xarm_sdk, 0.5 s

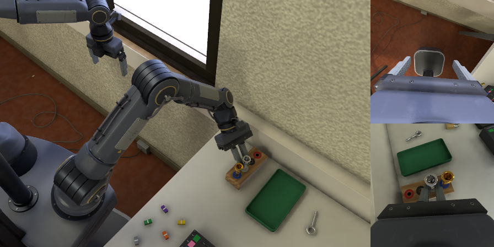R 417 -543 69, -31 -61 -73, -89 46 0, 15. L 446 -15 229, 0 0 -100, 0 -100 0, 110. Camera -206 -678 1092, 52 30 -80, 49 -87 0
right.set_servo_cartesian([417.3, -543.2, 68.9, -179.9, -43.2, -117.3])
right.set_gripper_position(115)
left.set_servo_cartesian([445.7, -15.3, 229.1, -179.9, 0.1, -0.1])
left.set_gripper_position(850)

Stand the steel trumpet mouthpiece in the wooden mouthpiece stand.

right.set_servo_cartesian([416.7, -543.7, 62.3, -179.8, -43.2, -117.3])
right.set_gripper_position(231)
left.set_servo_cartesian([445.5, -15.2, 229.1, -180.0, 0.1, -0.1])
